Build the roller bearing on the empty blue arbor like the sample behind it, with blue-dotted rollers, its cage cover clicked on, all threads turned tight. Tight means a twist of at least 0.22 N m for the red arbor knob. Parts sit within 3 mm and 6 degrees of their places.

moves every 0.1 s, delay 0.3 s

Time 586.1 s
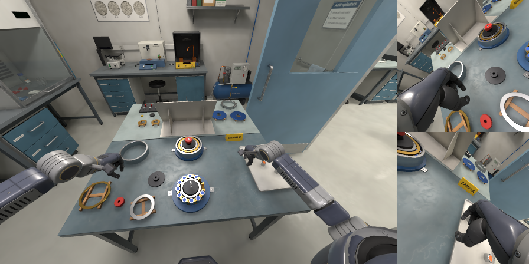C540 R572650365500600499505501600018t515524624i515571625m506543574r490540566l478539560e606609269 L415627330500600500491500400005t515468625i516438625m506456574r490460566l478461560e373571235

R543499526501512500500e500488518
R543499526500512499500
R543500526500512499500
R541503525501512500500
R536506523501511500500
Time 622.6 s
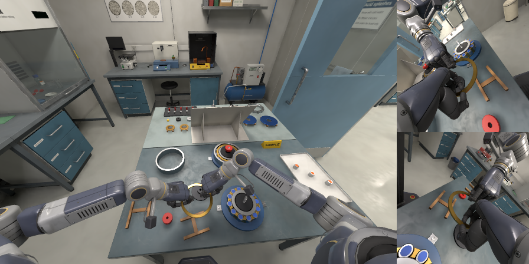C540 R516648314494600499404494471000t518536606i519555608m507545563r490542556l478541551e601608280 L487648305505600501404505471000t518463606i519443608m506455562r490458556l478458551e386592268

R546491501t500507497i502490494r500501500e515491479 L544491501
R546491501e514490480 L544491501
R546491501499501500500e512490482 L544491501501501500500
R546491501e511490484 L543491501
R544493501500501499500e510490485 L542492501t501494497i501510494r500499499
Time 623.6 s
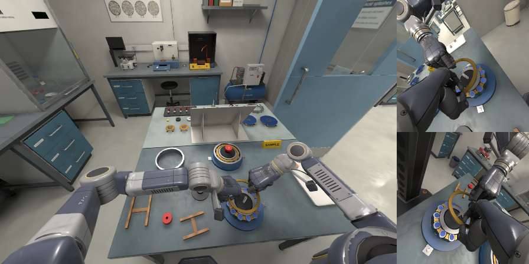C540 R563642315495600499403494475000t518536606i519555608m507545563r490543556l478541551e616600256 L533642307504600501403504475000t517463606i518443608m506455562r490457556l478458551e426597300

R499522499 L497522498
R500512499 L498512499
hold
R501500500
hold
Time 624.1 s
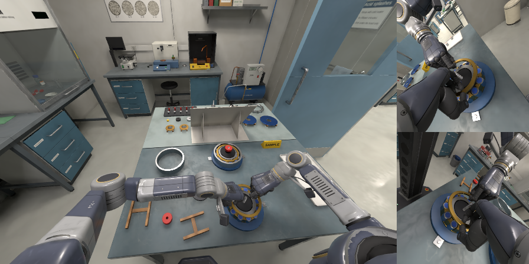C540 R567655315494600498404494474000t518536606i519555608m507545563r490543556l478541551e614604253 L537655308505600501403505475000t517463606i518443608m506455562r490457556l478458551e431603298

hold
R499500500499500500500 L497500499499500500500
R499501500497500500500 L497500499497500501500
R499502500496500500500 L497500499496500501500
R499502500496500500500 L497501499496500500500
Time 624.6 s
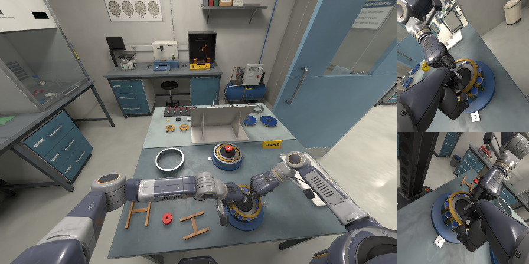C540 R567655315494600498403494475000t518536606i519555608m507545563r490543556l478541551e614604254 L537655308505600500403505475000t517463606i518443608m506455562r490457556l478458551e431604298

R499505499 L497505499
R499508499499500500500 L497507499499500500500
L497505499
hold
R500500500
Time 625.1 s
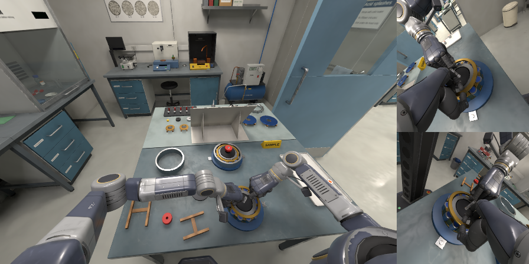C541 R566657315494600492404492475000t518536606i519555608m507545563r490543556l478541551e613604256 L537657307504600495403503475000t517463606i518443608m506455562r490457556l478458551e431604297

Rt500506498i502489493
Rt500504498i502492495 Lt501496498i502508495
R500499500t500502499i500497498 L498499499t500499499i500503498
Rt500500499i497500500 Lt500501500i500499500
Rt500498499i499502500 L498498499t500503500i500498500
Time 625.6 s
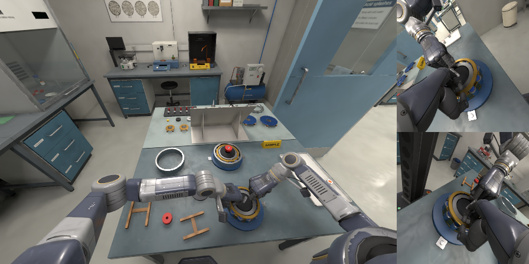C540 R566658315494599492404492475000t518536606i522555608m507545563r490543556l478541551e613605256 L537658308504600495403503475000t517463606i518443608m506455562r490457556l478458551e431604297

Rt500496500i499503500 Lt500504501i500496500
Rt500495501i499504500 Lt500504501i499495500m500501504r500501504l500501501
Rt500503501i500495500m499499511r500497510l501498509 Lt500496501i500505500m500502512r500503510l501503508
R500498500502501500500i500494499 L498499498502500500500i500505500
R501497500504501500500 L496499498504500500500t500496500
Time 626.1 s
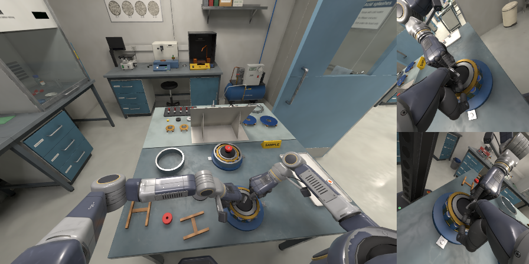C540 R566658315494600492404492475003t518533606i519558608m507545563r490543556l478541551e613605257 L536657308504600495403502475004t517466606i518440608m506455562r490457556l478458551e431604297

R503498500504500499500t500503500i500499499m500500503 L495499498504499499500t500498499i501506499
R502498500504500499500t500502500 L496499498504499499500t500499500r500500501
Lt500499500
Rt500504500 Lt500498500i500502500
Rt500505500 Lt500496500
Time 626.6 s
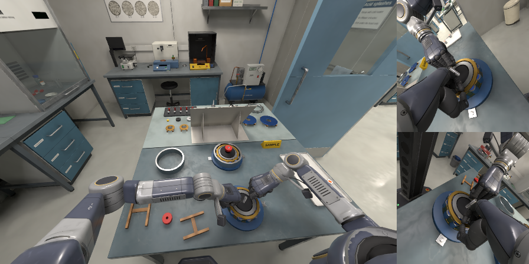C540 R567658316495600497403494475000t518537607i519554608m506543574r490540566l479539560e613605255 L535657308505600500404504474000t517462606i519446608m506457574r490460566l479461559e430605296

Rt500500499i500499500 Lt500496500
Rt500503497i501494497m500500499r500500499l500500499 Lt501497498i501504498m500500499r500500499
Rt501509494i502489494m500500497r500500497l500500497 Li501504498m500500497r500500497l500499498
R498499499t502515490i503485490m500500497 L498500499
Rt501511494i502490494m500500497r500500497l501500497 L497501499t500498499m500500497r500500497l501500497
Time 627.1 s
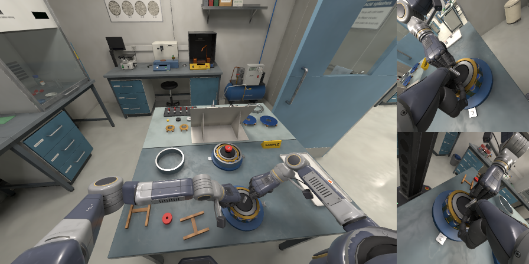C540 R568657316495600498403495475000t518541606i519555608m506543574r490540566l479539560e613605254 L535657307505600501404505474000t517459607i519448609m507457574r490460566l479461559e429605296

R498499499t501506496i501495497m500500497r500500497l501501498 Lm500500497r500499498l500499498
Rt500501499i500499500m500500497l501501498 Lr500499498l500499498
Rt500500499i500501500m500500497r500500497l500500498 Lr500499498
Rm500500497r500501497l500500498 Lt500498499i500502499
R499502498m500501498r500501498 L500501499m500499499
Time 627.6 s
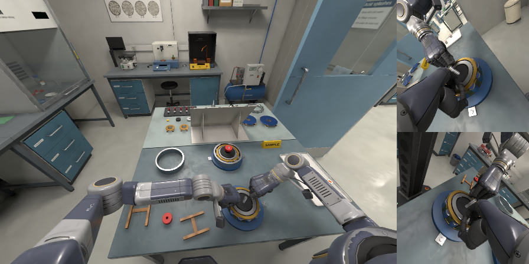C540 R567657316495600498403495475000t518541606i520552607m506543569r490540561l479540555e613605254 L534658307505600501404505474000t518460606i520449608m507457569r490459562l479460556e429605296

R500507498501499500500i500499500m500501500r500502500l500501500 L501506499501501500500
R500509498t500501500r500501501l500500501 L502509499
R501509498 L501510498t500498499
Rt501507497i501494498m500500501r500500501 Li501500500
Rt502513493i502489494r500500499 L500509498t500498499
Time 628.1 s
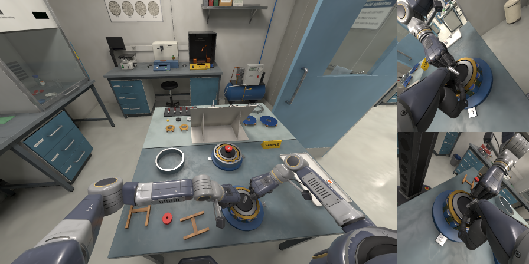C540 R567659316494600499403494475000t518541605i520553606m506544566r490541559l479541554e613606254 L535658308505600502403506475000t517461606i520450607m507456568r490459561l478460555e429606296

R502507499t503515491i503487493m500500498r500501498l500501498 Li500500501
Rt502515492i502486493m500500497
Rr500501497 L500508497i499499502
Rm500501497l500501498 Lt500498500
hold
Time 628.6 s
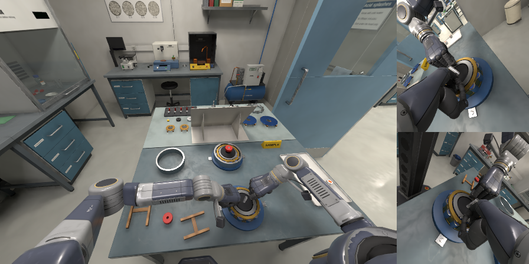C540 R567659316494600499404494474000t517542604i519552605m506544566r490542559l478541553e613606254 L536659309506600502403506475000t517461605i520450605m507456568r490459561l478460555e430606296

R502501499 L500501498i500499502
R502491499 L500490498
R502475499t503515490i503486491r499501499 L493481504t501500500i500498501m500500501
R500458498t503516489i503486490e510484503 L477480514502501500500t500506501i499492501m500501503r500500502l500500501
R491456502t502513491i502488492m500499501r499500500e509483509 L463487522503502501500t500512502i499486501m500501505r500501504l500500502
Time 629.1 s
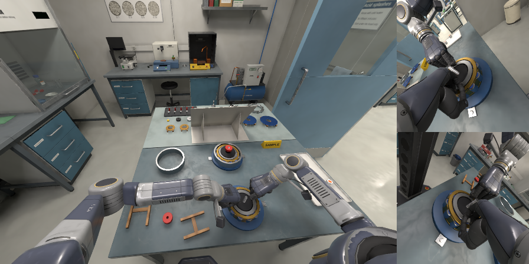C540 R567658316495600499403494474000t517542606i520551607m506545563r490542556l478542551e613606254 L535657308505600501403505475000t517461606i520449607m507456568r490459561l478460555e429605296

R478465511502501500500t501502498i500499497m500499505r500498503l500500502e503489519 L456495526503502501500t500513502i498485501m500500505r500501505
R467480520503502500500t500490500i498511500m500499508r501497508l501497505e497495527 L454499529503502501500r500501503l500500502
R462496526503503500500t500485501i498515501m500499510r501498506l501497508 L454501530504503502500t500503499r500500502
R459505528504503500500l501498506 L455501530504503502500i499499500l500500501
R458507527504502500500i499507501r500500502 L455501529503502502500l501501502e476489489
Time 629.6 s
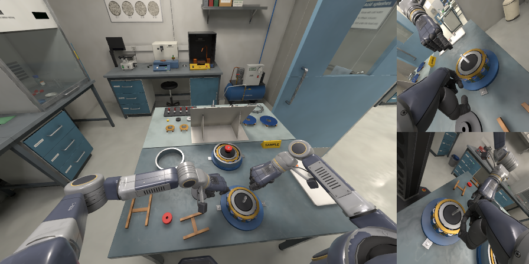C540 R562640320495600501403495475000t517542605i519552606m506544565r490542557l478542552e616600258 L519652319504600505403505477012t518472607i518434608m507457573r490460565l478460557e418600295

R457507526504502500500r500500502l500500502 L454500529503502502500i500501500e478490489
R457507527505503500500 L454500529504502501500e482494488
R457507527505503500500r500500502 L455501529504502501500
R458507528505503500500 L455501529504503502500
R458508528504503500500e475497532 L455501529504503502500
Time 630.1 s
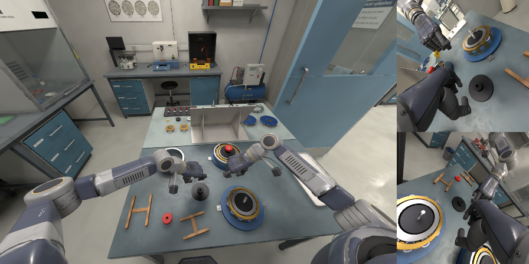C540 R539642335495600507402497480013t517527607i517567608m506543574r490540564l478539559e609601275 L494652335501599512402503482014t518474606i517432608m507456574r490460566l479461559e403594288

R458507527504503500500e474495531 L455501529503502502500
R458507527505502500500e471496529 L456500529503502502500
R459507528505502500500 L455500529504502502500
R459507528505503500500 L455500529504502502500
R459507528505503500500 L456501529504503502500
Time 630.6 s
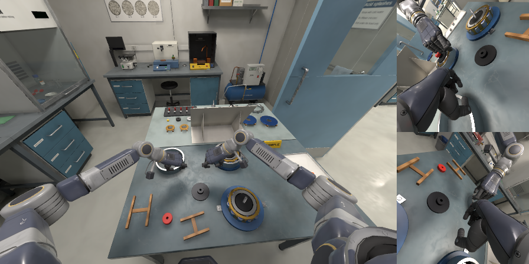C541 R514647352497599515401499485013t517527607i517567608m506543574r490540566l478539560e593600295 L467653354499598519401501487014t518474606i518433608m507456574r490460566l479461560e396594282

R458507528505503500500 L457502528504503502500e506495510
R459507528505503500500 L458504527504502502500e508494513
R461509527505502500500 L468508521
R463512525504502500500 L483516511502501501500
R472515519503502500500 L494516503
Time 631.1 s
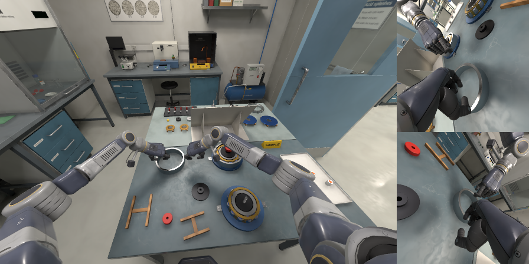C541 R491651368498597522401500490013t517527607i517567608m506543574r490540566l478539560e572597308 L443654370497597526400499491014t518474606i518433608m507456574r490460566l479461560e399592285

R486518510503501500500 L499508499
R497515503
R502507499
R503501499
L501499499
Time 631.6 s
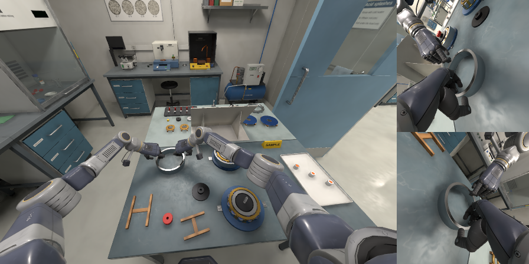C541 R478658377499596527400501492013t517527607i517567608m506543574r490540566l478539560e556596311 L438660373497596527400499492014t518474606i518433608m507456574r490460566l479461560e402594286

hold
hold
hold
R502499499 L503498499
R503499499
hold
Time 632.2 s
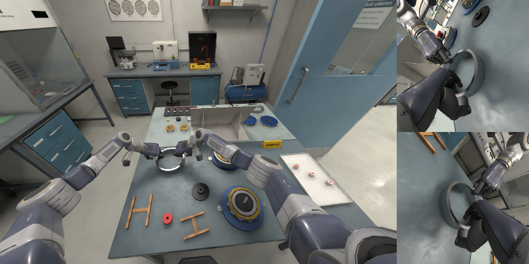C541 R479659377499596527400501492013t517527607i517567608m506543574r490540566l478539560e555597311 L438660373497596527400499492014t518474606i518433608m507456574r490460566l479461560e402594286

hold
hold
R499503498e497498500 L500503499500500499500
R499507498500500501500t500504500i500496500e495500500 L500508500t500496500i500505499
R499509499t500505500i500495500 L501510500t500495500i500505500
R500509498 L501509499i500505500
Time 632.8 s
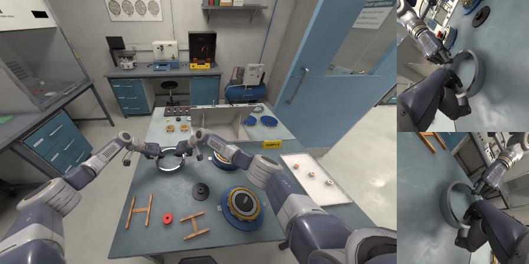C541 R479660377499596527400501492013t517527607i517567608m506543574r490540566l478539560e555597311 L438659374497596528400499492014t518474606i518433608m507456574r490460566l479461560e402595287

R500505498t500503500i501495500 Li501505500
Ri501495500 L501500498500500500500t500498500i501505500
Rt500501500i501495500 Li501505500
Rt500502500i500495500 Lt500497500i500505500
Rt500503500i500495500 Lt500497500i500501500
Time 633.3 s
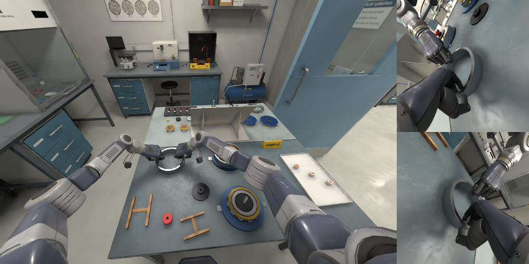C541 R478664377498596527400500492005t517532607i518561608m506543574r490540566l478539560e554598310 L438664374498596527400500492006t518469606i518439608m507456574r490460566l479461560e404596287

Rt500504500i500500499 Lt500496500
hold
Rt501506496i502492495m500500499r500500499l501500499 Lt500498499i500504498
Rt502513491i503484491m500500497r500500497l501500497 Lt501491494i502512493m500500498r500500497l500500498
R501499498t503519487i505479486 Lt502484489i504518488m500500497
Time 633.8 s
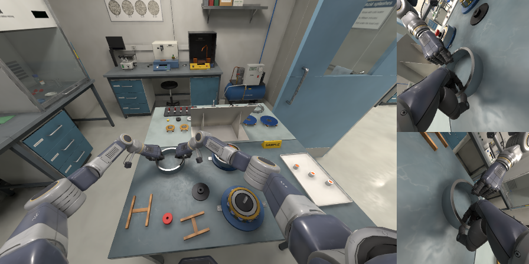C541 R478664377498596527400500492000t517535607i518557608m506543574r490540566l478539560e553598310 L438664374498596527400500492001t518465607i518442608m507456574r490460566l479461560e404596287

Ri504480486m500500497r500500497 L500499499t503482488i505520486m500500497r500500497l501500497
R502498498i504480486m500500497r500500497l501500497 L500498499t503481488i505520486m500500497r500500497l501500497
R502492499t503520487m500500497 L500491499m500500497r500500497
R503484498m500500497r500500497 L501483498m500500497r500500497l500500498
R509473495501500500500t503520486m500500497r499500497l500500498 L507473494501499500500i505520485m500500497r500500497l500500498
R517468489501499500500 L515468487501498500500e485490492
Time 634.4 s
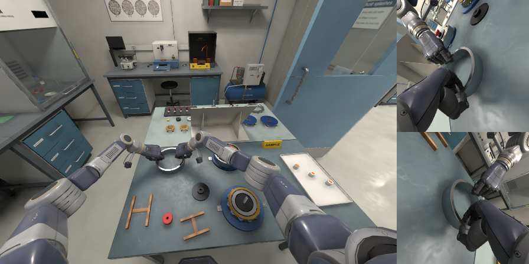C541 R478664377498596527400500492000t517536607i519556608m506544570r491540562l479539557e554598310 L439664374498596527400500492000t518464606i518443608m507456571r490460563l479461557e404596287

R527471483501498500500i505479484m500500497r499501498l500500498 L526470478500497500500t502481486m500500497r500499497l500499498e484491489
R536479478500497500500 L534477472500496500500e486495489
R540484477500496500500e540502488 L538482470500496500500m500500497l500499498e489497490
R540485477500496500500m500501498r500501499l500501499e538501485 L538484471500496500500r499499499e492496493
R539485478500497500500e535502483 L538485472501495500500e494493497
